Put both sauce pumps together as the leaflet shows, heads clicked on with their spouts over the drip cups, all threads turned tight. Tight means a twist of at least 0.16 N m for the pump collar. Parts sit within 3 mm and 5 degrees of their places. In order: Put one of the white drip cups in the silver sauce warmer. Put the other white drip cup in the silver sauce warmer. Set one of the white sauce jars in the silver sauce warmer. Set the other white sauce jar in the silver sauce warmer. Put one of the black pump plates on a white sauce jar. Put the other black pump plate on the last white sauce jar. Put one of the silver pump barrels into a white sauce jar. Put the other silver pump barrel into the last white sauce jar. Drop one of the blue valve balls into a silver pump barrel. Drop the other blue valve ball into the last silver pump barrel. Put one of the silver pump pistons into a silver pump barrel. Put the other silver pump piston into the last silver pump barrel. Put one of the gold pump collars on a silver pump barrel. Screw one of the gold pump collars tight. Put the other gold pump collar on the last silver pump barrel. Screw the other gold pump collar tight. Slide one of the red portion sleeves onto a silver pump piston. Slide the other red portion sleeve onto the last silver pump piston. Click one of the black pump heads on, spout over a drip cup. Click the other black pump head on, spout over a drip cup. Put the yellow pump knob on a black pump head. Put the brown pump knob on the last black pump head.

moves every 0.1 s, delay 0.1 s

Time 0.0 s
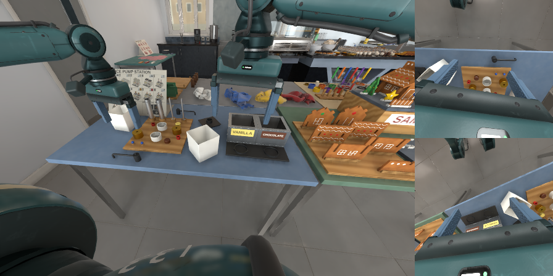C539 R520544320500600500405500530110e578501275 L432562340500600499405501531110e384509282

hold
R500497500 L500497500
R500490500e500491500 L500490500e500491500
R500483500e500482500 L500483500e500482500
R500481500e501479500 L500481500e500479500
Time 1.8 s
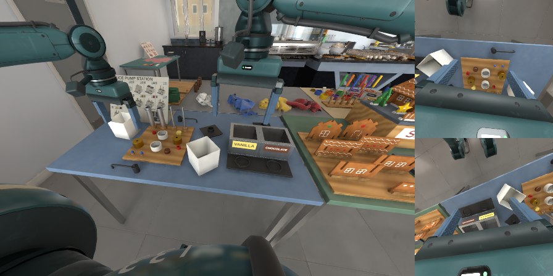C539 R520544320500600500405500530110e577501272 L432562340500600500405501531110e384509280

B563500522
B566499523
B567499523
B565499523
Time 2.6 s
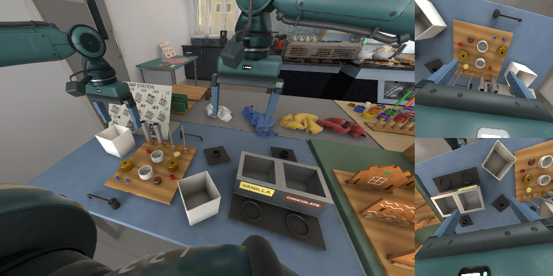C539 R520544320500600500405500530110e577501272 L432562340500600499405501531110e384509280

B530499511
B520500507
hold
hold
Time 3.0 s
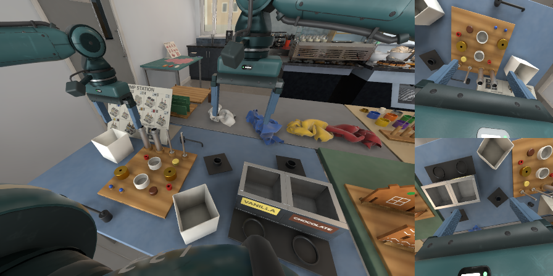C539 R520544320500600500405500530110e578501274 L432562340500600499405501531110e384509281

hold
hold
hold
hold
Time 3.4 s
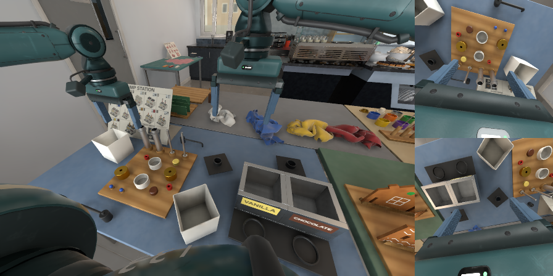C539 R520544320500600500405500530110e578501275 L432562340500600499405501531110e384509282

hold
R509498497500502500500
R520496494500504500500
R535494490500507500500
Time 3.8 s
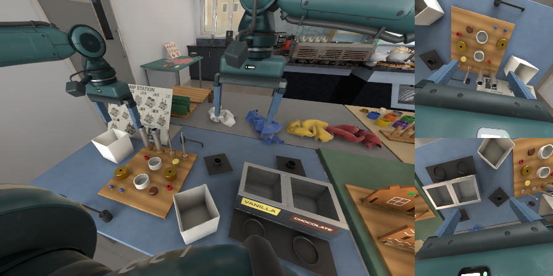C539 R524543319500600500406500533110e582501273 L432562340500600499405501531110e384509282

R545493487500509500500
R551493485500511500500
R553494484500511500460e539500471
R553496484500511500460e537501469
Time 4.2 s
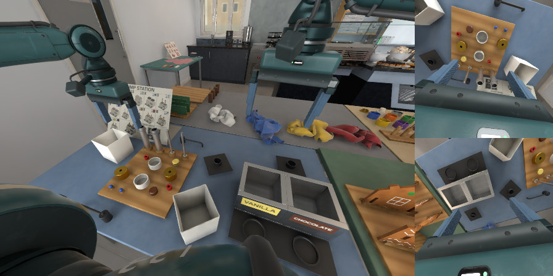C539 R544540312500600501412500547108e598501263 L432562340501600499405501531110e384509282

R553498484499511500460e535505469
R553500484499511499460e532508469
R554502484500511499460e531511468
R553502484500511500460e528512468
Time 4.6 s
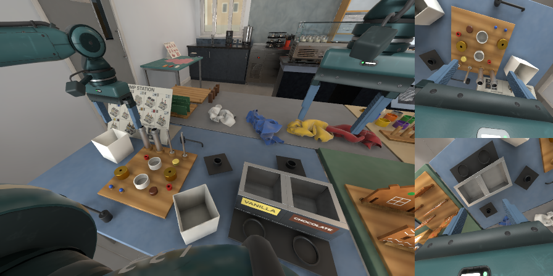C539 R564540306500600500419500559076e610503253 L432562340501600499405501531110e384509282

R554503484500511500460e525513468
R553503484499511499461e522514468
R553503484499511499500e519514470
R553503485500511500500e516514471
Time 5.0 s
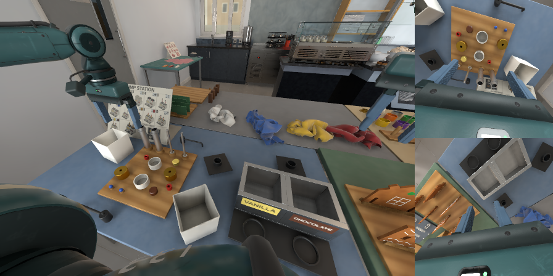C539 R590542298500600500431500573036e623510235 L432562340501600499405501531110e384509282

R553503485500511500500e514515472
R553503484500511499500e511514474
R553503484500511499500e509513476
R553503484500511499500e508513478
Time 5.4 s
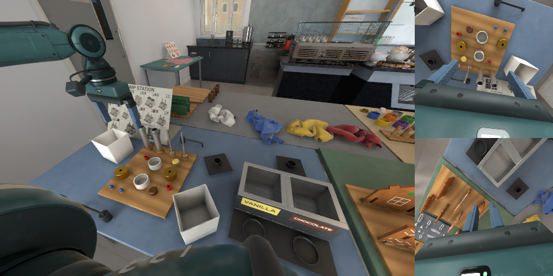C539 R613543291500600500444500583024e628516224 L432562340500600499405501531110e384509282

R553503484500511500500e506511481
R552504485500511500500
R548503486500510499500
R536502489500507499500
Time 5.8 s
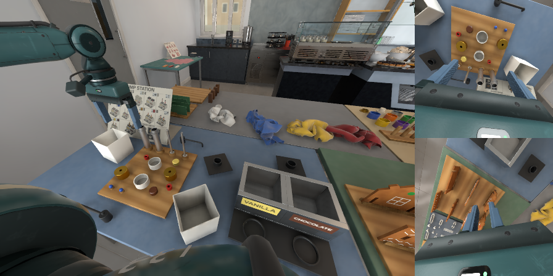C539 R633544285500600500457499590024e630520218 L432562340500600499405501531110e384509282

R524501493500505499500
R512500497
R504500499
hold
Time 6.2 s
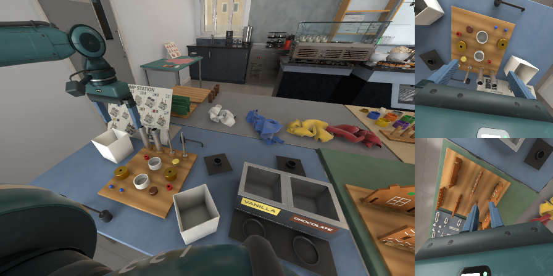C539 R642545282500600500463500593024e630522216 L432562340500600499405501531110e384509282

R500500500500500500500
hold
L499500500
L498500500500499500500
L495500500
L492500499500498500500e496502495
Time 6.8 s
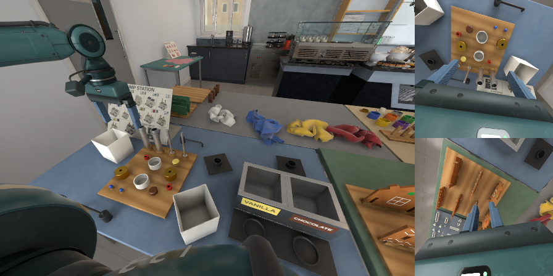C539 R642545282500600500463500593024e630522216 L431562340500600499405501530110e384510281

L490500499501497499500e495502493
L488500499501496499500e494503491
L486501498500495499500e493505491
L485501498500495498500e492507490
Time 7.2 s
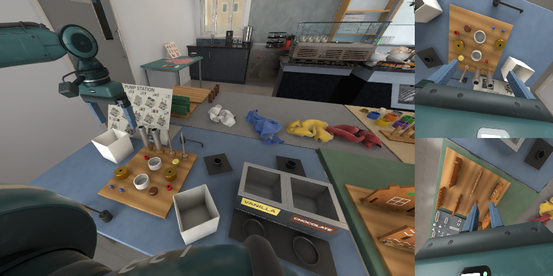C539 R642545282500600500463500593024e630522216 L426562340502600501403501525110e381511278

L484502497500495498500e492508489
L484503496500494498500e492510490
L484505496500494498500e491512489
L485506497500495497500e491513490
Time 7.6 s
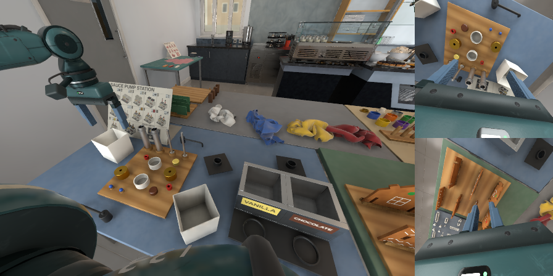C539 R642545282500600500463500593024e630522216 L420563339505600501402504518110e378514274

L486508497499495496500e492514491
L488510496499495496500e492516491
L491511496499496496500e493519494
L494511497499497496500e494519496
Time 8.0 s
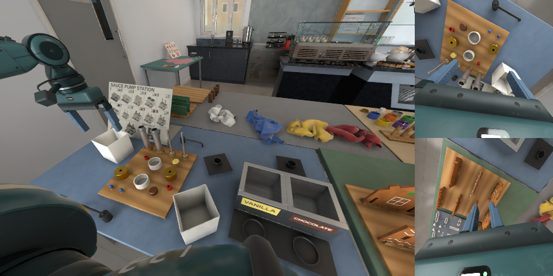C539 R642545282500600500463500593024e630522216 L415566337510599501401510511110e375521270

L497513498498498496500e495520498
L500514499498499496500e497521502
L504514500498500496500e498521504
L507513502498501496500e499520506
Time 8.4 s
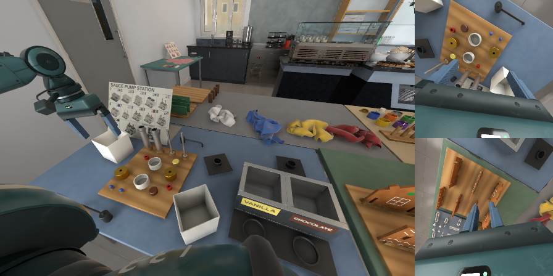C539 R642545282500600500463500593024e631522216 L413572336517599499402517507110e373529270

L510512503499501496500e500518508
L513511504499502497500
L515508504499504498500
L517507505499505499500e505514515
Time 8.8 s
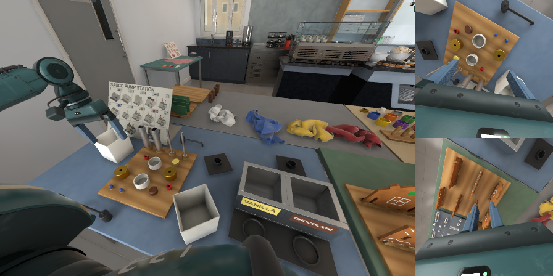C539 R642545282500600500463500593024e630522216 L418577338522597496403523509110e373539274

Re499499499 L517505506499505500500e507510517
L518503507500505501500e506507517
Re500500501 L519500508500506502500e509503519
L518499508501506502500e508501518
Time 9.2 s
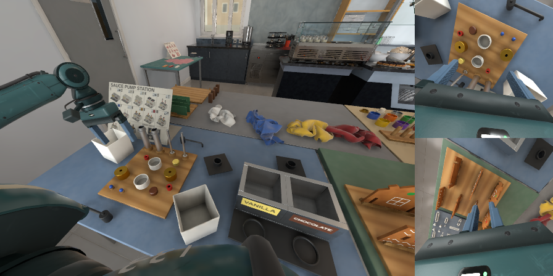C539 R642545282500600500463500593024e631522216 L424579340522597494404523515110e376542279

Re500501501 L515497507501505503500e508498515
L514496506501505504500e508496516
Re500499501 L513494507502505504500e508493514
L511494507502505504500e508492512
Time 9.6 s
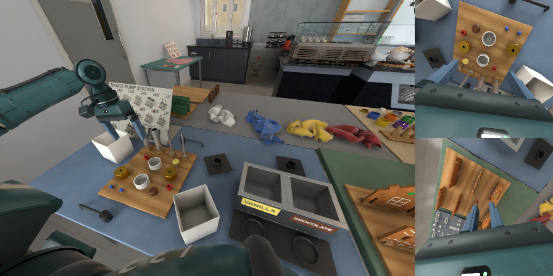C539 R642545282500600500463500593024e631522216 L432578343516598493405517525110e380541288

Re499499499 L509492506502504505500e508491511
L507493505502503505500e507489509
L506492505503503505500e507491509
L504492505502502505500e505491506
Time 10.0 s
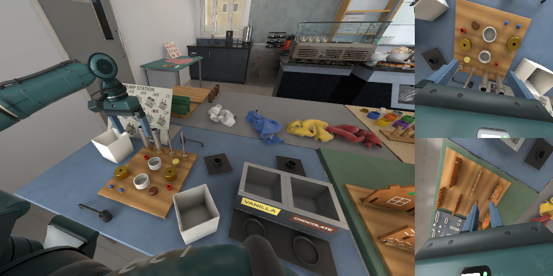C539 R642545282500600500463500593024e630521215 L435575345510599496405511530110e383537292

L503494504502502504500e505493506
L502494503502502504500e504492504
L502494502e504493504
L501495502501501502500e503495503
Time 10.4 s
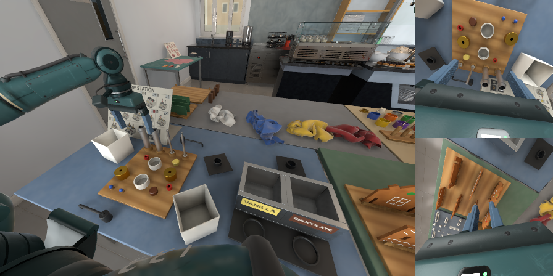C539 R642545282500600500463500593024e630521215 L437572347502600499406502534110e385533295

L501497502501500502500e502496502
hold
hold
hold
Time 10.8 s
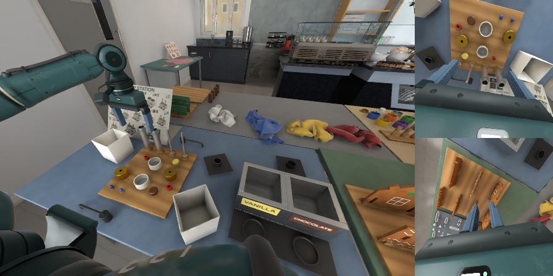C539 R642545282500600500463500593024e630521215 L437571348500600500406500534110e386532295

L500496501501501500500
L500497501502501500464
L501514502503500499500
L502535503504500498500
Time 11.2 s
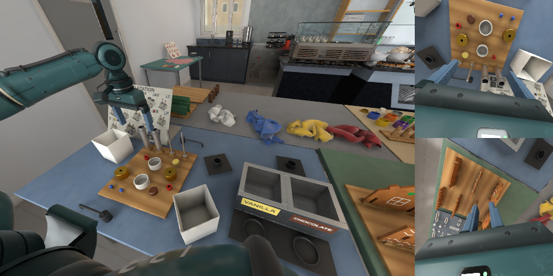C539 R642545282500600500463500593024e630521215 L437570348500600502406500535105e386532295

L501545503504500498500
L501547503505501499500
L502548503505501499500
L502547503505500498500
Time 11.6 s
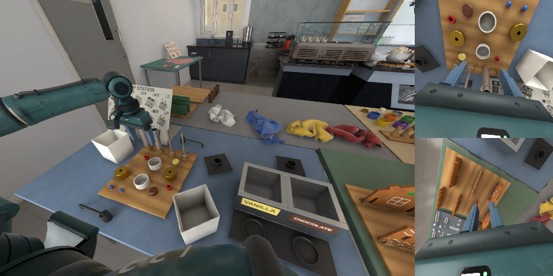C539 R642545282500600500463500593024e630521215 L438590350502600508406499535074e383537293

L502546503505500498500
L502542503505501498500
L501532502e499503500
L500521501502500499500
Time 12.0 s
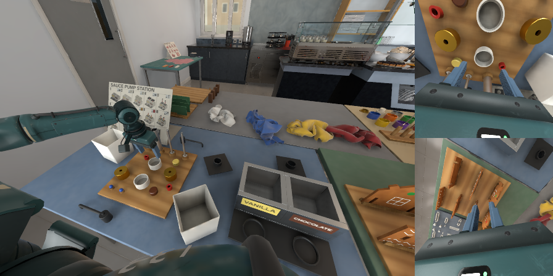C539 R642545282500600500463500593024e630521215 L439609350505599514407500536074e382542291

L501510501
hold
hold
hold
L500506500
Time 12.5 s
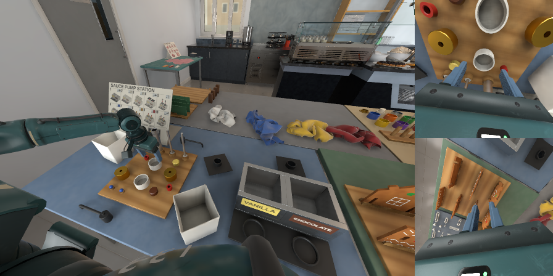C539 R642546282500600500463500593024e630522215 L439613351506599516407500535074e383542292

L500513501
L501518502
L502517503
L501515502
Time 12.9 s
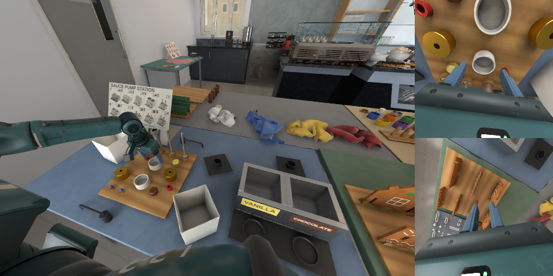C539 R642546282500600500463500593024e630522215 L440619351506599516407500536074e384544293

L500510502501500500500
L500505501
hold
L500500500
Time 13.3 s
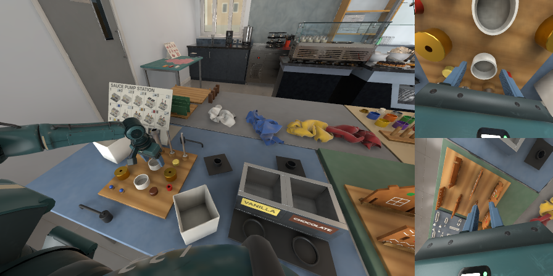C539 R642546282500600500463500593024e630521215 L440622352506598517407500535074e384545294

L500500500500500500460
L500500500500500500460
L500500500500500500460
L500500500500500500460
L500500500500500500460
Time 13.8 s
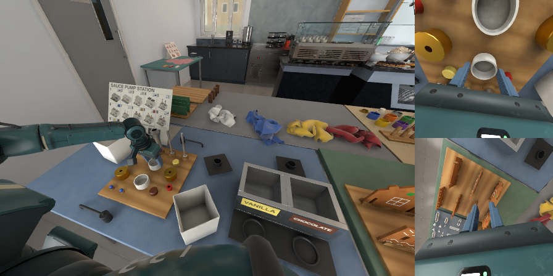C539 R642546282500600500463500593024e630521215 L440622352506598517407500535055e384545294

L500500500500500500490
L500500500500500500490
L500500500500500500490
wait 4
L501489499
L504478497
L515468490
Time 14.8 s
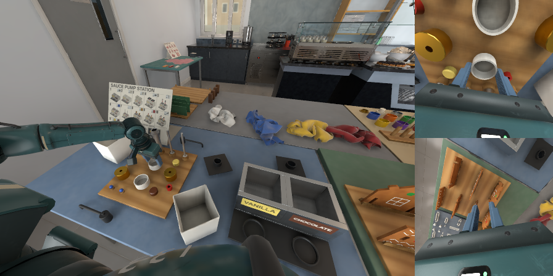C539 R642546282500600500463500593024e630521215 L440621352506598517407500536054e384544294

L527464482500501500500
Re499500500 L533462478500502500500e505489506
L534464477500502500500
L537468475499502500500
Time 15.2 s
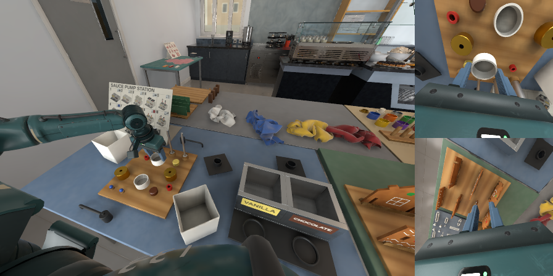C539 R642545282500600500463500593024e630521215 L449605345506598517407499537054e384540294

L540473473499502500500
L543479472500502500500
L544484470500502499500
L545489470500502499500e532488526
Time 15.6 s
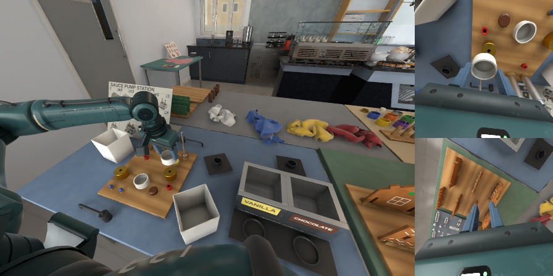C539 R642545282500600500463500593024e630521215 L466593334506598517408499539054e391536302

Re501503502 L546491470
L546492470499502500500
R500501500 L546492469
L546492469500502499500
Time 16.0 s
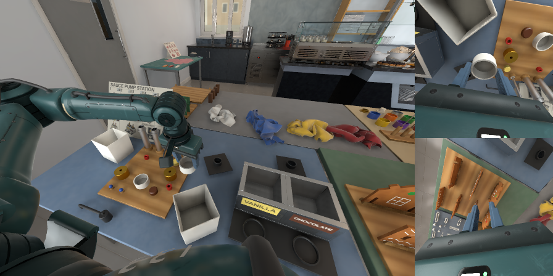C539 R642545282500600500463500593024e630521216 L486589321507598516409499542054e407531313

L545493469500502499500
L545492470500502499500e555488514
L545492470500502499500e557487509
L546495469500502499500e559490505
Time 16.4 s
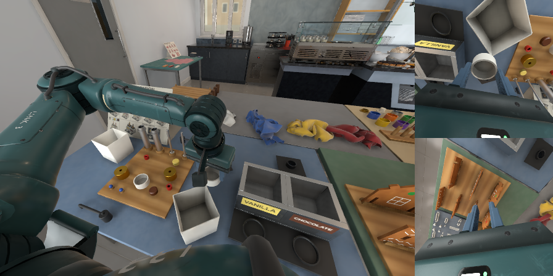C539 R642545282500600500463500593024e630522215 L505585307507598516410499544054e430527322

L546499469500502500500
L545507470500502500500
L542517472500503499500
L534531477500503499500
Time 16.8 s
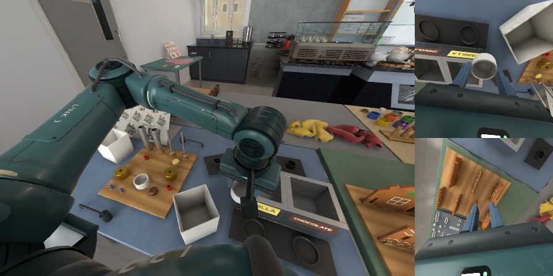C539 R642545282500600500463500593024e630522215 L525585294507598516411499546054e455525323

L526542483500503499500
L516549490e522525497
L508550495500502499500e513525498
L503542499
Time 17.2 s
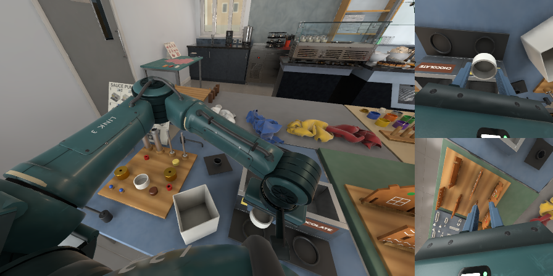C539 R642545282500600500463500593024e630522215 L536602286508598516413499549054e471534320

L500530500500501500500
L500514501
hold
L500500500
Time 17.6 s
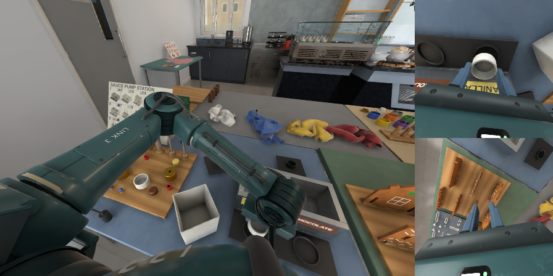C539 R642545282500600500463500593024e630521216 L537615286509598516414500551054e474540320

L499500500
L499501500
L497503499499500500500
L495506498
L496507498
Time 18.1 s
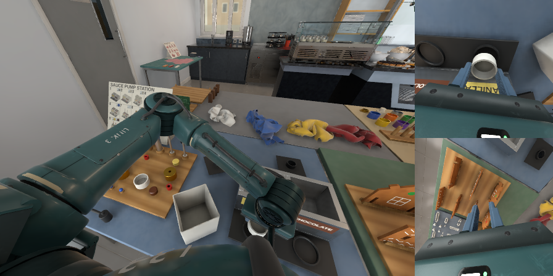C539 R642545282500600500463500593024e630521216 L536616285509598515414500551054e473541320

L498507500
L500507500
L500507500
L500506500
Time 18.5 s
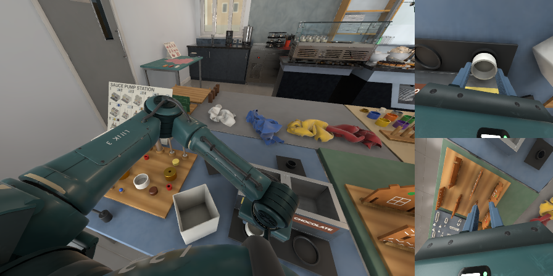C539 R642545282500600500463500593024e630521216 L536619285509598515414500551054e473543320

L500506500
L500504500
hold
hold
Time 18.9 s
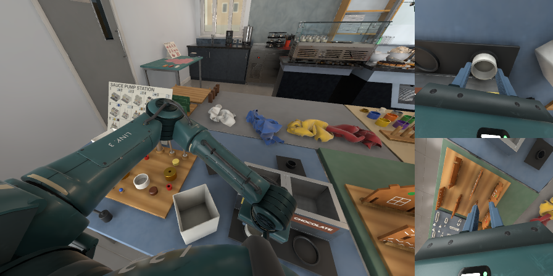C539 R642545282500600500463500593024e630521216 L536621285509598515414500551054e473544320

L500500500500500500512
hold
hold
hold
